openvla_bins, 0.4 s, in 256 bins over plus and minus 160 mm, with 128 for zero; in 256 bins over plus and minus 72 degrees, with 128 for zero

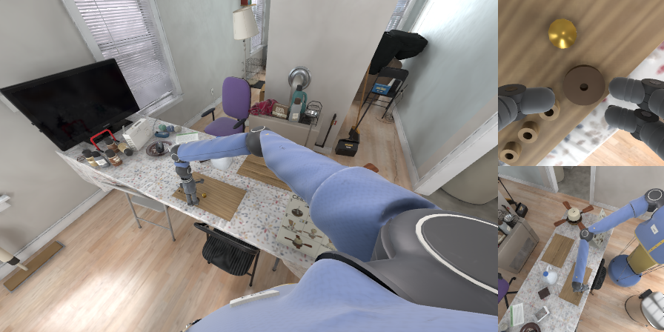R -344 202 1074, 0 70 71, 22 69 -69, 48, tips 0 -36 159, 15 35 160, -15 34 160. Base. Head -23 46. Camera 1698, 0 -69 -72

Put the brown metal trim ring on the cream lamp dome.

128 140 141 128 128 128 81 128 128 128 128 128 128 128 128 128 128 128 128 128 128
